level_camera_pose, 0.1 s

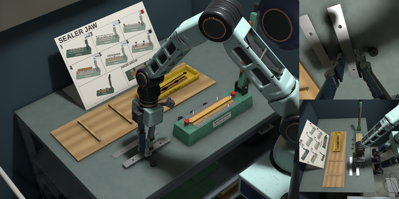R -102 1119 1169, -14 98 -10, 62 1 -78, 24. Base. Camera 1151, -5 61 79, 100 8 0
R475780542486598490562501422024 B500500500

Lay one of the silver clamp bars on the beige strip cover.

R476768543486598490562501422014
